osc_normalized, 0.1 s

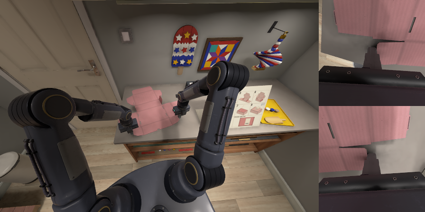R 438 -314 21, 0 0 -100, 4 -100 0, 0. L 420 54 22, -1 0 -100, 5 -100 0, 0. Base. Head -18 50. Camera 48 -25 700, 61 -20 -77, -31 -95 0

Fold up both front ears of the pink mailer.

[-0.001, 0.042, 0.053, 0.005, -0.002, -0.001, 1.00, 0.002, -0.039, 0.051, -0.005, -0.002, 0.002, 1.00, 0.000, 0.000, 0.000, 0.000, 0.000]
